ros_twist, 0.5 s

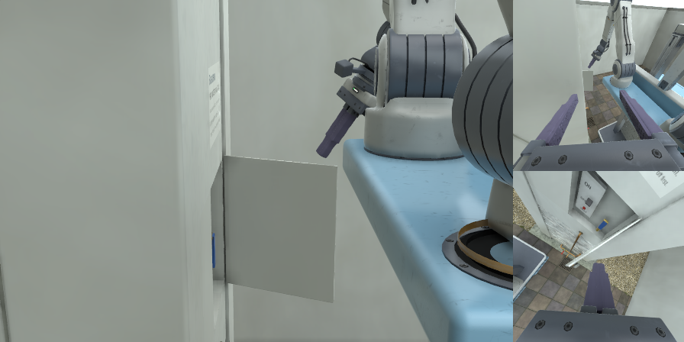R 367 -530 1188, 53 -8 -84, 42 -84 34, 0. L 553 53 1497, -39 -82 -43, -92 37 14, 80. Camera 468 572 1419, 3 -97 -24, -100 -3 -1

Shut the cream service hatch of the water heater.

right_twist: {linear: {x: 0.000, y: 0.005, z: -0.046}, angular: {x: 0.09, y: 0.07, z: -0.08}}
right_gripper: {position: 0.000}
left_twist: {linear: {x: 0.000, y: 0.000, z: 0.000}, angular: {x: 0.00, y: 0.00, z: 0.00}}
left_gripper: {position: 0.080}
